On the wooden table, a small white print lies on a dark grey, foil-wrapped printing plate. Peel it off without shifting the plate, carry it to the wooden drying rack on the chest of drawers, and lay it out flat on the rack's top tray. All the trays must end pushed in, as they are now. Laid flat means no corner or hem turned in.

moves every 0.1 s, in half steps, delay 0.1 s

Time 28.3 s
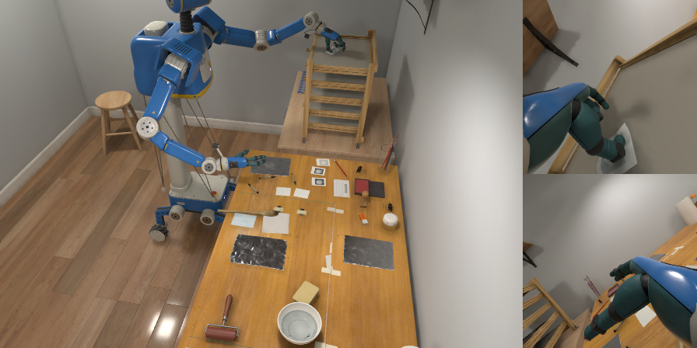C539 R491782636575505566566483427096t515488623i521606624m504606625e370747639 L603719788539592498425533557039t515490615i515416617m506456574e498720829

L503472508
L517466533
L528478556
L523498549
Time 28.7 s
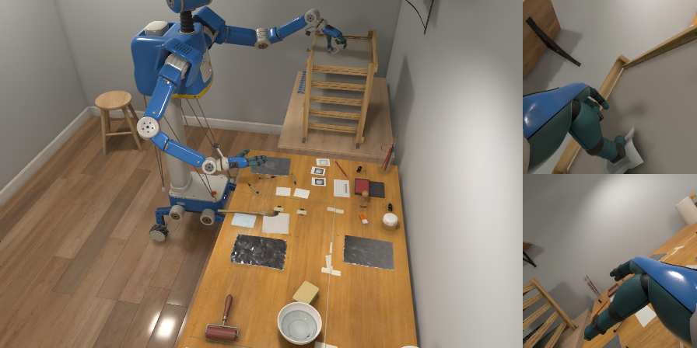C539 R491782636575505566566483427096t515488623i521606624m504606625e370747639 L605716791539592498425533557040t515491616i515416617m506456574e499717829

L512516526
L500524506
L499520502
L497512500
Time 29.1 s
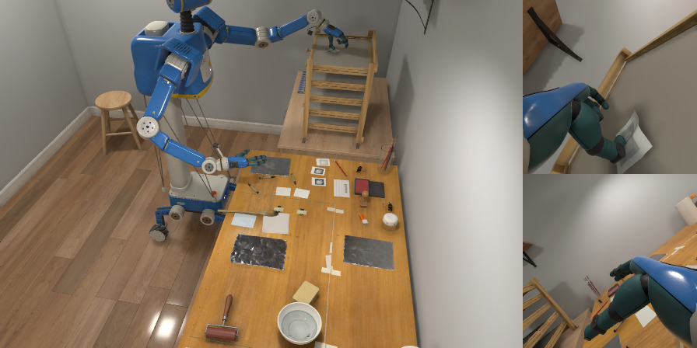C539 R491782636575505566566483427096t515488623i521606624m504606625e370747639 L608719796539592498425533557040t515491616i515416617m506456574e500716829

L497506500
hold
L499502502
L499486502
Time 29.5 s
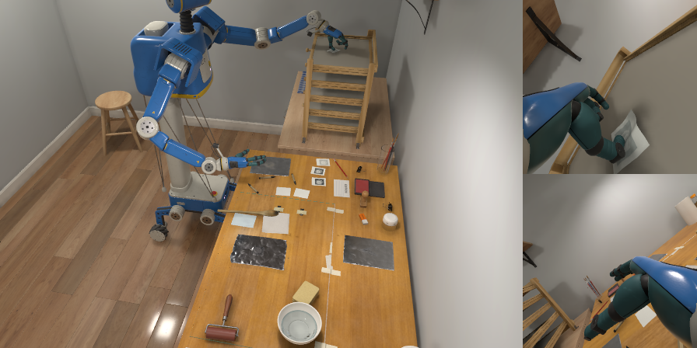C539 R491782636575505566566483427096t515488623i521606624m504606625e370747639 L607719795539592498425533557039t514490615i515416617m506456574e499717830

L499472502
L499470502t501501500
hold
hold
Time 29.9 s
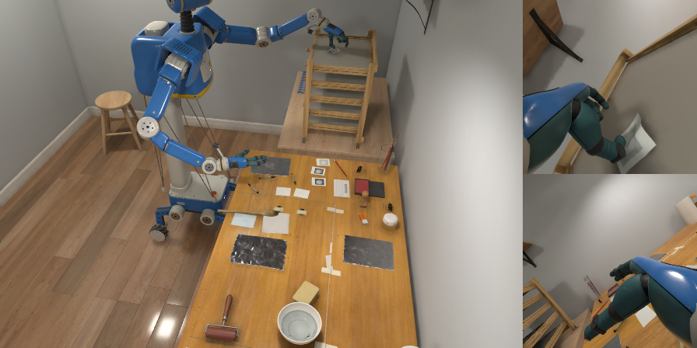C539 R491782636575505566566483427096t515488623i521606624m504606625e370747639 L608716795539592498425533557040t515491615i515416617m506456574e500715829

hold
hold
L489492488
L477488475
L470490464
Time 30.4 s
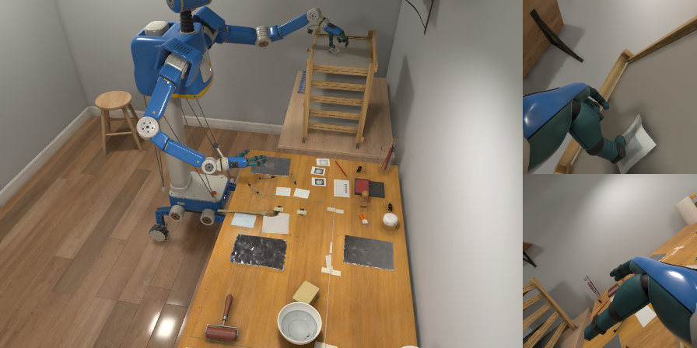C539 R491782636575505566566483427096t515488623i521606624m504606625e370747639 L607716795539592498425533557040t515491615i515416617m506456574e500715829

L472500468
L481512479
L491522492
L497522500
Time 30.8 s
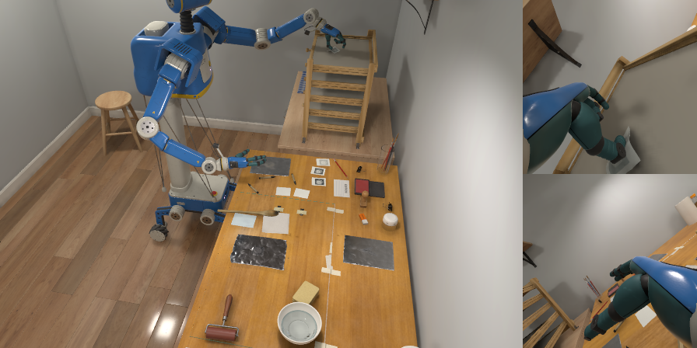C539 R491782636575505566566483427096t515488623i521606624m504606625e370747639 L603716789539592498425533557040t515491615i515416617m506456574e499718830

L499518504
L497510503
L497506503
L499504502
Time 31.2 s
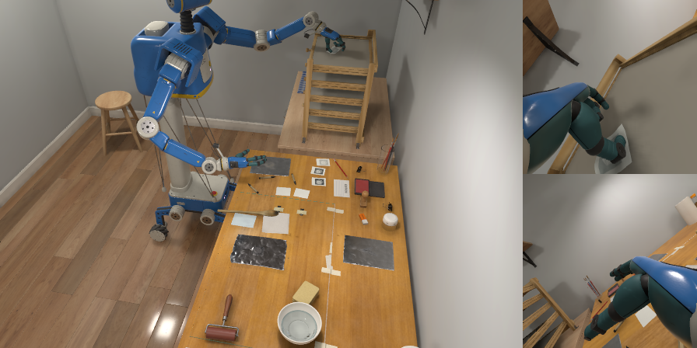C539 R491782636575505566566483427096t515488623i521606624m504606625e370747639 L603719789539592498425533557040t515490615i515416617m506456574e498720830

L499502502
L499486502
L499472502
L499470502
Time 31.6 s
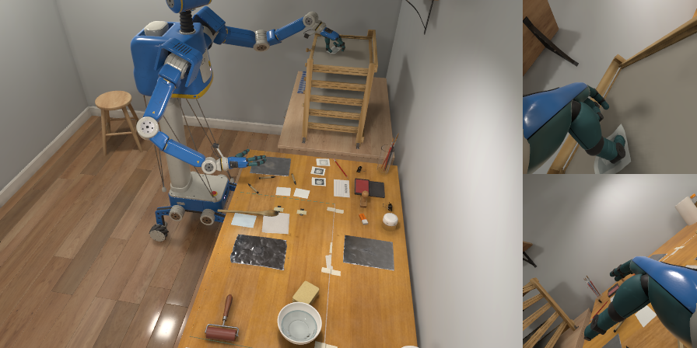C539 R491782636575505566566483427096t515488623i521606624m504606625e370747639 L602719788539592498425533557039t515490615i515416617m506456574e498720830

hold
hold
hold
hold
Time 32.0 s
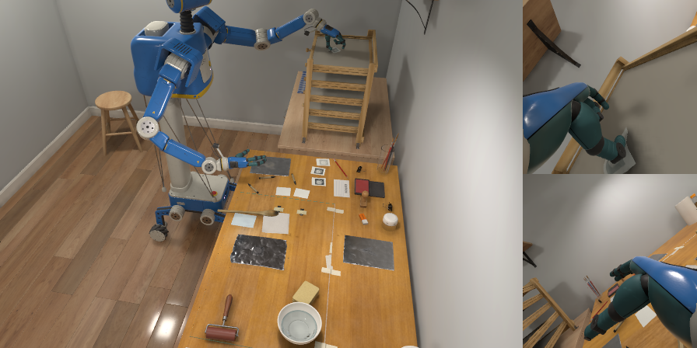C539 R491782636575505566566483427096t515488623i521606624m504606625e370747639 L602716788539592498425533557040t515491615i515416617m506456574e499718830

L497480503
L493458505
L482432506498500499500
L469418508
L454414513
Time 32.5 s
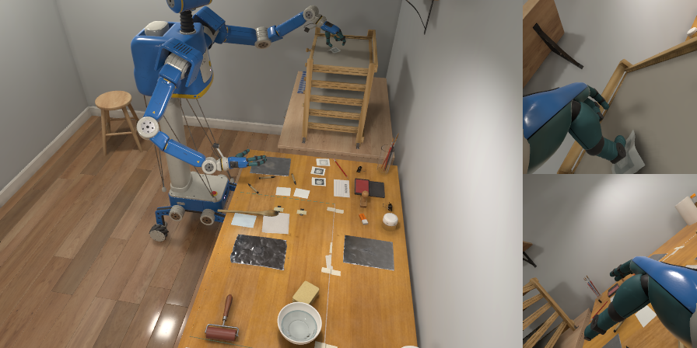C539 R491782636575505566566483427096t515488623i521606624m504606625e370747639 L602710789539592498425534557040t515491615i515416617m506456574e500715830

L446416517
L438424520498500499500
L436432519
L446452517
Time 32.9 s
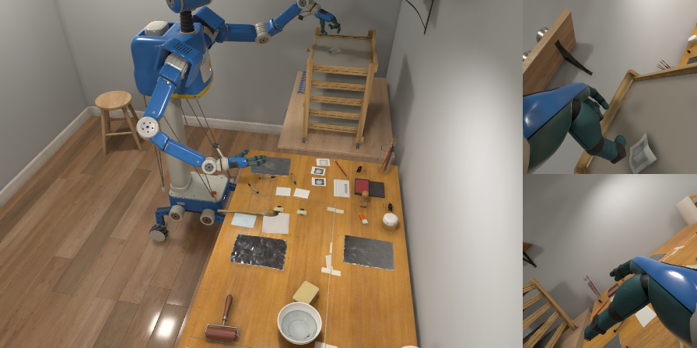C539 R491782636575505566566483427096t515488623i521606624m504606625e370747639 L592694791540592497425535557040t515491615i515416617m506456574e499710834

L463468513
L481486507
hold
L499496502
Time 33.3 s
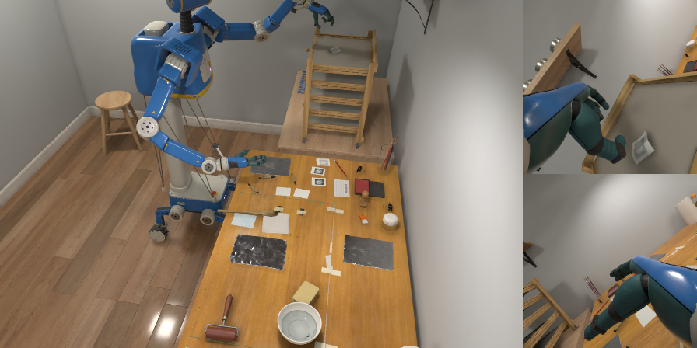C539 R491782636575505566566483427096t515488623i521606624m504606625e370747639 L584687793540591497426535557040t515491615i515416617m506456574e498709838

hold
hold
hold
hold
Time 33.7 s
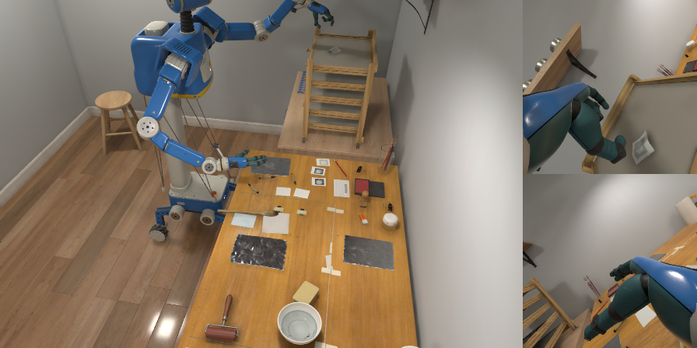C539 R491782636575505566566483427096t515488623i521606624m504606625e370747639 L584687793540592497425535557040t515491615i515416617m506456574e498709838

hold
hold
hold
hold
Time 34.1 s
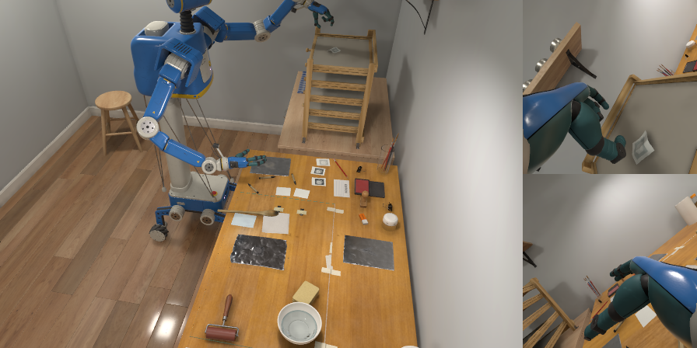C539 R491782636575505566566483427096t515488623i521606624m504606625e370747639 L584687793540592497425535557040t515491615i515416617m506456574e498709838

hold
hold
hold
hold
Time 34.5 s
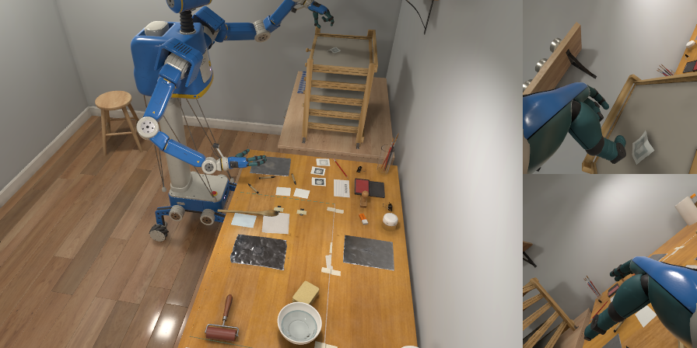C539 R491782636575505566566483427096t515488623i521606624m504606625e370747639 L584687793540592497425535557040t515491615i515416617m506456574e498709838

done
